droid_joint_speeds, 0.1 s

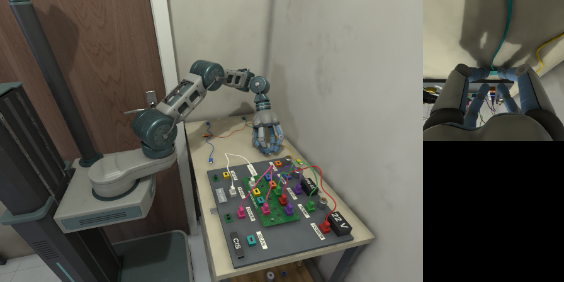R joints -16 -15 55 64 73 59 9, 648 64 27, -1 -57 -82, 71 -58 40, 31, tips 0 -25 157, 25 0 157, 0 25 158, -25 0 158. Torso joints 544. Base. Camera 295 -598 562, 14 82 -56, 98 -20 -5

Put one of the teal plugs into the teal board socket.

[0.03, -0.04, 0.00, 0.05, -0.07, -0.01, 0.09, 0.85, 0.000, 0.000, 0.000, 0.000, 0.000, 0.000, 0.000, 0.000, 0.000, 0.000, 0.000, 0.000, 0.000, 0.000, 0.000, 0.00]
